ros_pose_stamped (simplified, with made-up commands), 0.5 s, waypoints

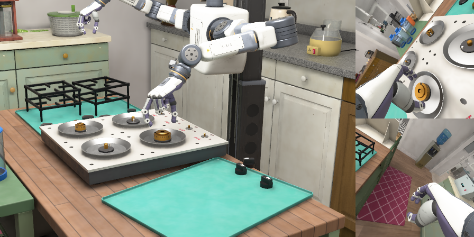R 530 -399 268, 0 -1 -100, 100 1 0, 31, tips 15 24 124, 24 69 126, 6 69 125, -10 40 66, -21 39 60. L 432 587 120, -2 17 -98, -99 -14 0, 67, tips 14 -5 124, 24 -87 125, 6 -88 126, -10 -42 59, -22 -41 54. Base. Camera 835 2141 628, -27 -92 -30, -96 28 1
right_pose: {position: {x: 0.5305, y: -0.3989, z: 0.2676}, orientation: {x: 0.705, y: 0.709, z: -0.003, w: 0.002}}
right_gripper: {position: 0.0308}
right_thumb: {thumb_x: 0.0150, thumb_y: 0.0236, thumb_z: 0.1244}
right_index: {index_x: 0.0238, index_y: 0.0694, index_z: 0.1257}
right_middle: {middle_x: 0.0062, middle_y: 0.0694, middle_z: 0.1252}
right_ring: {ring_x: -0.0097, ring_y: 0.0399, ring_z: 0.0659}
right_little: {little_x: -0.0210, little_y: 0.0391, little_z: 0.0596}
left_pose: {position: {x: 0.4317, y: 0.5866, z: 0.1201}, orientation: {x: -0.751, y: 0.655, z: 0.065, w: 0.059}}
left_gripper: {position: 0.0671}
left_thumb: {thumb_x: 0.0144, thumb_y: -0.0052, thumb_z: 0.1244}
left_index: {index_x: 0.0238, index_y: -0.0869, index_z: 0.1254}
left_middle: {middle_x: 0.0064, middle_y: -0.0877, middle_z: 0.1256}
left_ring: {ring_x: -0.0099, ring_y: -0.0420, ring_z: 0.0588}
left_little: {little_x: -0.0221, little_y: -0.0407, little_z: 0.0536}
base: {forward: 0.0000, left: 0.0000, turn_left: 0.000}

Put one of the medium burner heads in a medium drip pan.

right_pose: {position: {x: 0.5306, y: -0.3987, z: 0.2676}, orientation: {x: 0.705, y: 0.709, z: -0.003, w: 0.002}}
right_gripper: {position: 0.0310}
right_thumb: {thumb_x: 0.0152, thumb_y: 0.0235, thumb_z: 0.1246}
right_index: {index_x: 0.0238, index_y: 0.0696, index_z: 0.1257}
right_middle: {middle_x: 0.0065, middle_y: 0.0693, middle_z: 0.1254}
right_ring: {ring_x: -0.0098, ring_y: 0.0399, ring_z: 0.0654}
right_little: {little_x: -0.0207, little_y: 0.0392, little_z: 0.0597}
left_pose: {position: {x: 0.4319, y: 0.5085, z: 0.1222}, orientation: {x: -0.552, y: 0.831, z: 0.039, w: 0.059}}
left_gripper: {position: 0.0677}
left_thumb: {thumb_x: 0.0154, thumb_y: -0.0054, thumb_z: 0.1243}
left_index: {index_x: 0.0238, index_y: -0.0877, index_z: 0.1253}
left_middle: {middle_x: 0.0064, middle_y: -0.0878, middle_z: 0.1257}
left_ring: {ring_x: -0.0098, ring_y: -0.0414, ring_z: 0.0640}
left_little: {little_x: -0.0217, little_y: -0.0402, little_z: 0.0578}
base: {forward: -0.0001, left: 0.0002, turn_left: 0.000}
